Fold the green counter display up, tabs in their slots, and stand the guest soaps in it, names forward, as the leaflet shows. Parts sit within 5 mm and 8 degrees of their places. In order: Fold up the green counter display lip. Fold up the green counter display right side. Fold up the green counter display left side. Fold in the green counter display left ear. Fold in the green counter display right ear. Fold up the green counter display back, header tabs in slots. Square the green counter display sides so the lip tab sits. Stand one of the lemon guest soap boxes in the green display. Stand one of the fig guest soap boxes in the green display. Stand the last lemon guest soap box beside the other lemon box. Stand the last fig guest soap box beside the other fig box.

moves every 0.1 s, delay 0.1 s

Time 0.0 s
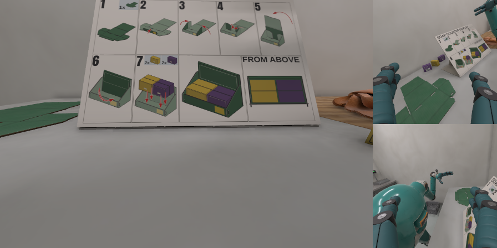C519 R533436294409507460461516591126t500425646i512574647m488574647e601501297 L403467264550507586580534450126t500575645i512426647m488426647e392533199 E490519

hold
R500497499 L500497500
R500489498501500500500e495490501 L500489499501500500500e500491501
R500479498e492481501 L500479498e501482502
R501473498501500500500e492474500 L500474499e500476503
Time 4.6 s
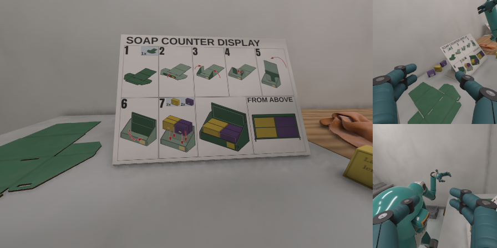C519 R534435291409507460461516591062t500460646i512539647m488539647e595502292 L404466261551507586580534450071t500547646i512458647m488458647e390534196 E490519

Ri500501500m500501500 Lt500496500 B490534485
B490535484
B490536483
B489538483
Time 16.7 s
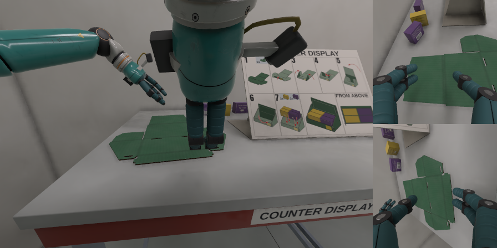C519 R506514303505571570500570429066t500458646i512541647m488541647e571457290 L476513371565572524516518403066t500543646i512460647m488460647e403491294 E507519

R503502502503504503500
R502501502503503502500e500497501
hold
R500500500
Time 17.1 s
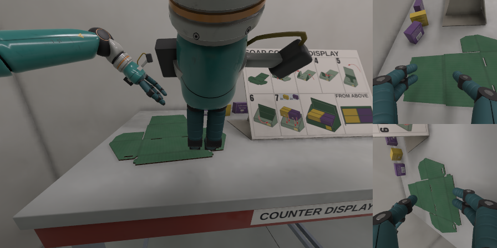C519 R507514304506568573495573432066t500458646i512541647m488541647e571456290 L476514371565572524516518403066t500543646i512460647m488460647e403491294 E507519

hold
hold
R497510506e495497500 L498512512502501502500
R493519512500501501500e491496501 L497523523503501503500
R493523513e491503502 L497530526502501503500
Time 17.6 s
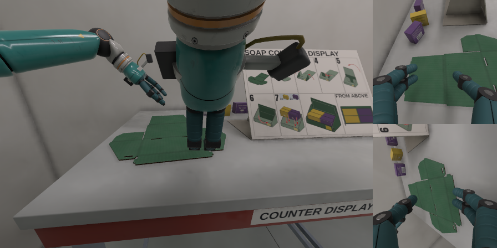C518 R506516304506568573495573432066t500458646i512541647m488541647e569455290 L476515373565572524515519403066t500543646i512460647m488460647e404492295 E507519

R494522510 L496530524502501503500
R497517505 L497528517502501502500
R499511502 L498525511502500502500
L499515505
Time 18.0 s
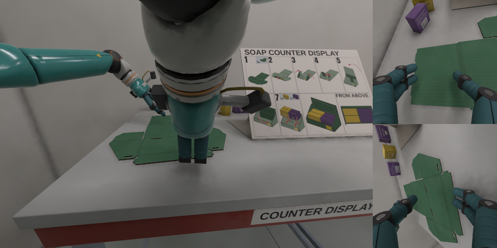C519 R504524309506568573494573432066t500458646i512541647m488541647e566458291 L475528382563574524512522403066t500543646i512460647m488460647e413493298 E507519

L500505502501500501500
R500500500
hold
L500500500
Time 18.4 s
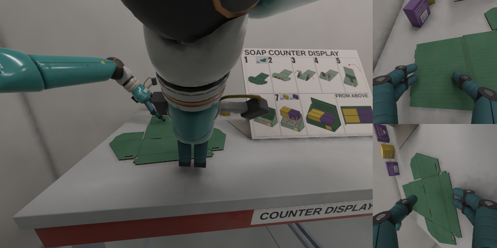C519 R504526309506568573494573432066t500458646i512541647m488541647e566459291 L475532384562575525512523403066t500543646i512460647m488460647e415494298 E507519

L500503500
L500506500
L500508499
L500510500
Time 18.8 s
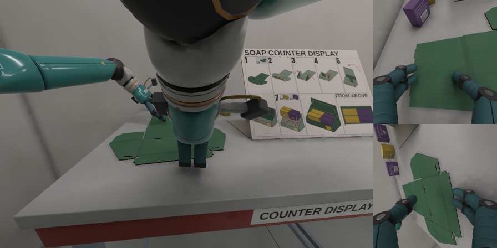C518 R504526309506568573494573432066t500458646i512541647m488541647e566459291 L475532384562574526512523403065t500542646i512460647m488460647e415495298 E507519

L500511500
L500512501t500501500
L500513501
L499514501
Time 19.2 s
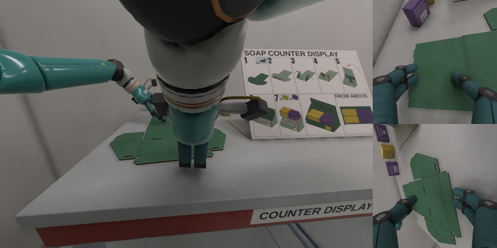C518 R504526309506568573494573432066t500458646i512541647m488541647e566460291 L475533384563574525512522403064t500541645i512460647m488460647e415495298 E507519

Lt500502501
hold
Lt500503501
hold
Lt500504502
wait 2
R500502502 L500514501t500504501
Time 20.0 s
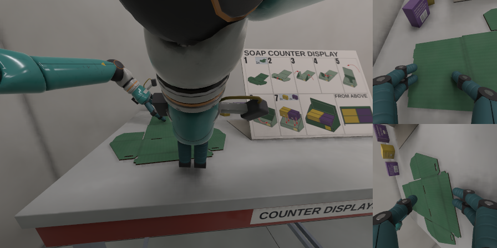C518 R504526309506568573494573432066t500458646i512541647m488541647e566460291 L475533384563574524512521403064t500541646i512460647m488460647e415495299 E507519

R500504502 Lt500505501
R500506501
R500506501
R500506502 Lt500505501
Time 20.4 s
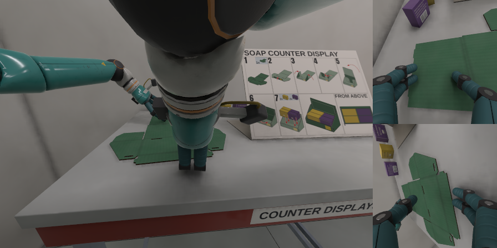C518 R504528309506568573494573432066t500458646i512541647m488541647e566461291 L475532384563574524512522403064t500541646i512460647m488460647e416494299 E507519

R500505502
R500505502 Lt500506501
R500500502
Ri500503500m500503500
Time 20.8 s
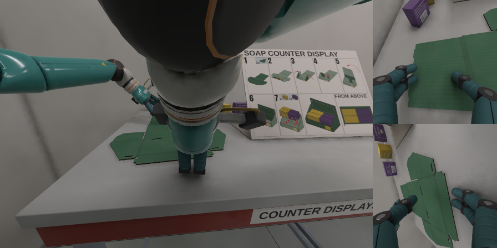C518 R503529309506568573494573432063t500458646i512538646m488538646e566462292 L475533384563574524512522403064t500541646i512460647m488460647e416494299 E507519

hold
Lt500506501
hold
Lt500507501
L500515500
R500500502
R500500503
hold
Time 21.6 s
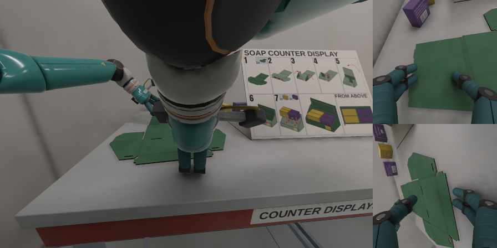C518 R504528309506568573494573432066t500458646i512541646m488541646e566462291 L475532384563574524512522403065t500541646i512460647m488460647e415494299 E507519

hold
Lt500507500
hold
R500501501i500499500 Lt500508500
hold
R500502502
hold
Rm500500501 Lt500507501
Ri500501500 L500516500
hold
Rm500501500
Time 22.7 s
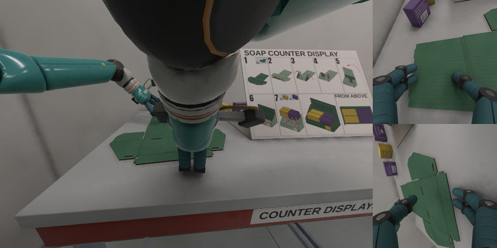C518 R504529309506568573494573432065t500458646i512540646m488540647e566462291 L475533384563574525512522403065t500542645i512460647m488460647e416495299 E507519

R499501504
R499501506 Lt500507502
R499501507m500502500
R499501507
